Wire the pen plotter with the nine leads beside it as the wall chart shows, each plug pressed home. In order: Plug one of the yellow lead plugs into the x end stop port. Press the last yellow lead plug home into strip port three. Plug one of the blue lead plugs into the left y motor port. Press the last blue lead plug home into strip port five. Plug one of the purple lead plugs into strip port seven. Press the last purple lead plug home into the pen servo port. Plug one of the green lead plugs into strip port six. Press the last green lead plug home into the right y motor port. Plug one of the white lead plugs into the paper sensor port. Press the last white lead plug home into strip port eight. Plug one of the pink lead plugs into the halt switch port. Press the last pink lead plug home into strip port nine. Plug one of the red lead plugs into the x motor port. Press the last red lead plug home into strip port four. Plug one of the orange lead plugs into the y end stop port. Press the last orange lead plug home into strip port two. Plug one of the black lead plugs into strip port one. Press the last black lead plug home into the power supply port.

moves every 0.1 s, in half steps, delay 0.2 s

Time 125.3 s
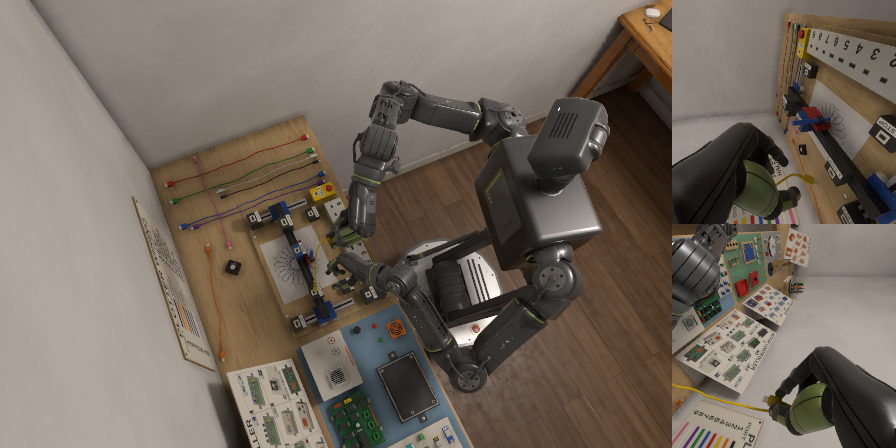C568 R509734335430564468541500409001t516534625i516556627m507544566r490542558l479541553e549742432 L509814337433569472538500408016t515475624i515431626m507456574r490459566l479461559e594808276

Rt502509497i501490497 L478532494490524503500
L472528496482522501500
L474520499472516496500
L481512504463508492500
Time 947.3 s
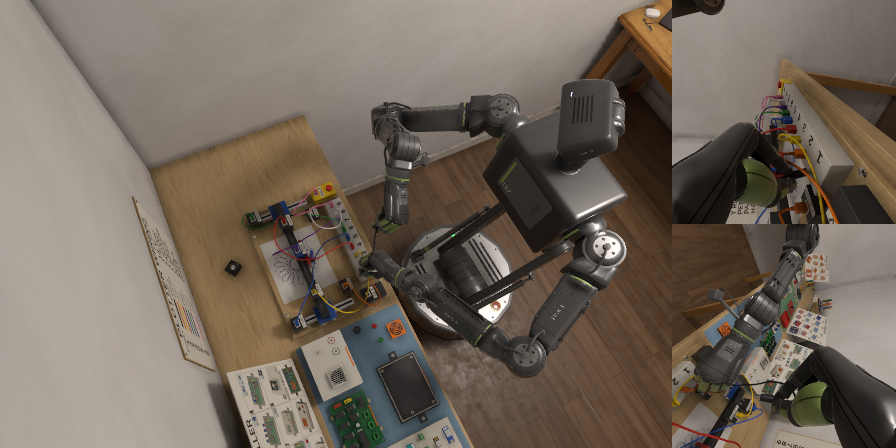C568 R539782363447581474543499410000t514539625i517551625m506544568r490541561l479540555e550790452 L532839350433573492529516405000t514462625i517450625m506456568r490459560l478460554e624786282

hold
hold
hold
L498498501m500500501
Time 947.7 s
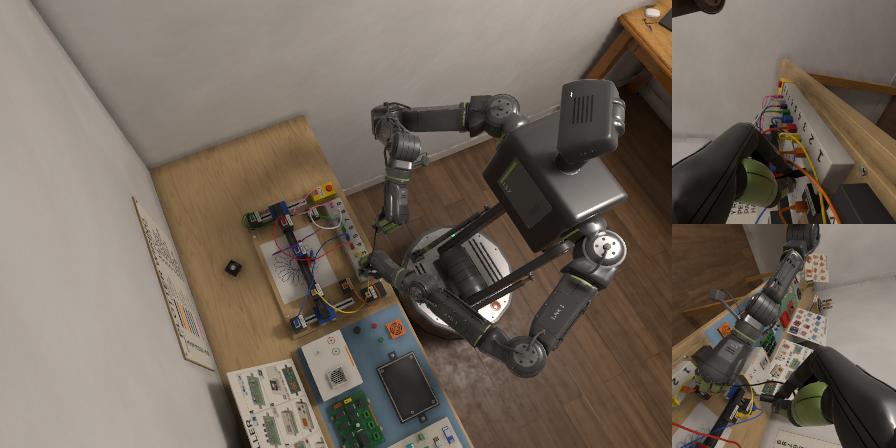C568 R539782362447581474543499410000t514539625i517551626m506544568r490541561l479540555e550790452 L532839350433573492529516405000t514461624i517450625m506456567r490459560l478460554e624786282

L496498499
L496500501
L501502502
L502504501
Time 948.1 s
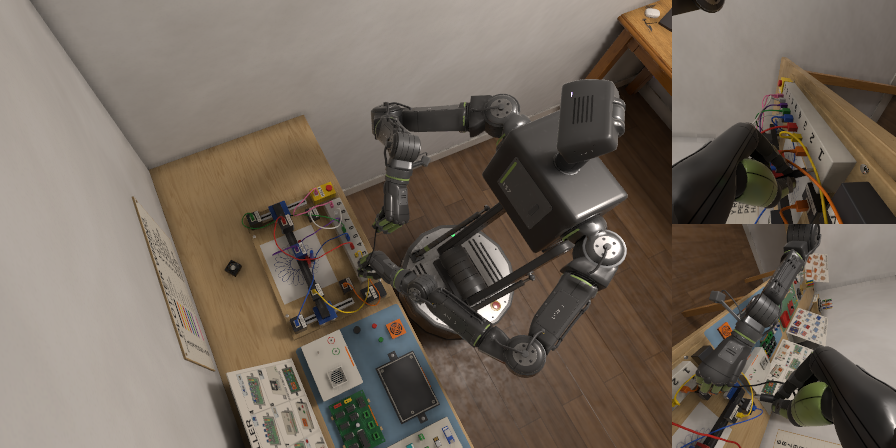C568 R539782363447581474543499410000t514539625i517551626m506544568r490541561l479540555e550790452 L531839350432573492529516405000t514461624i517450625m506456568r490459560l478460554e623785282

hold
hold
L504500501
hold
